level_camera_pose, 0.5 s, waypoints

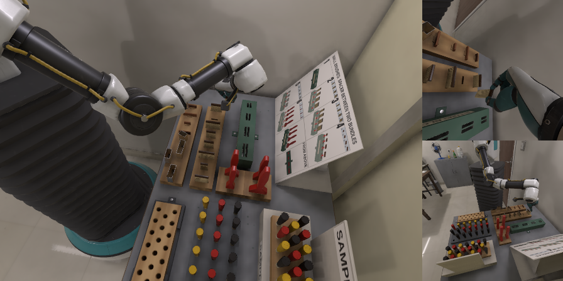R 81 601 626, 24 93 28, -76 0 65, 9, tips 15 31 124, 15 65 125, 7 45 62, -10 42 56, -22 42 51. Base. Camera 704, 2 81 58, 100 -3 0
R520650406524593528424500565009t500500500i500500500m500500500r500500500l500500500 B500500500

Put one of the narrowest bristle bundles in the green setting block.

R533650411534593515458501591000t502521492i503479492r500501500l501500500
